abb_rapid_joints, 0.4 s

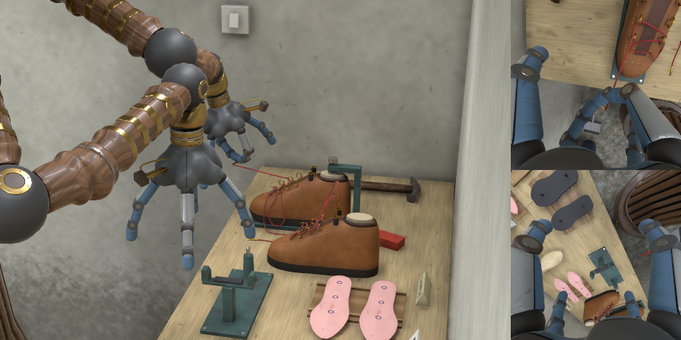R joints 73 61 -103 133 61 -101 -29, 467 -260 1074, 0 0 -100, 0 100 0, 195, tips 0 -110 179, 109 0 179, 0 109 179, -109 0 179. L joints -39 69 121 114 -40 -67 35, 567 424 930, 28 10 -95, 59 -80 9, 0, tips 0 7 163, 116 0 176, 0 -9 163, -127 0 172. Torso joints 545. Base. Camera 549 -1652 1790, 3 92 -39, 100 -3 -1
T_ROB_R: MoveAbsJ [72.7,61.3,-102.8,133.5,60.5,-100.9,-28.8], vmax, fine, tool0;
T_ROB_R: g_MoveTo 195.4;
T_ROB_R: Set_thumb [0.0,-109.6,178.9];
T_ROB_R: Set_index [109.4,0.0,179.0];
T_ROB_R: Set_middle [0.0,109.4,179.0];
T_ROB_R: Set_ring [-109.4,0.0,179.0];
T_ROB_L: MoveAbsJ [-38.7,68.8,120.5,113.8,-39.6,-67.3,35.3], vmax, fine, tool0;
T_ROB_L: g_MoveTo 0.0;
T_ROB_L: Set_thumb [0.0,7.2,163.4];
T_ROB_L: Set_index [115.8,-0.1,176.4];
T_ROB_L: Set_middle [0.0,-8.7,163.3];
T_ROB_L: Set_ring [-127.0,0.0,172.4];
Set_torso [545.3];
Set_base [0.0,0.0,0.0];

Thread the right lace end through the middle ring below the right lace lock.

T_ROB_R: MoveAbsJ [72.8,61.3,-102.8,133.4,60.5,-100.8,-28.9], vmax, fine, tool0;
T_ROB_L: MoveAbsJ [-39.6,58.5,122.1,108.0,-34.2,-68.1,24.4], vmax, fine, tool0;
T_ROB_L: Set_thumb [0.0,-8.8,148.4];
T_ROB_L: Set_index [115.9,-0.1,176.3];
T_ROB_L: Set_middle [0.0,15.4,141.2];
T_ROB_L: Set_ring [-129.1,0.0,171.4];
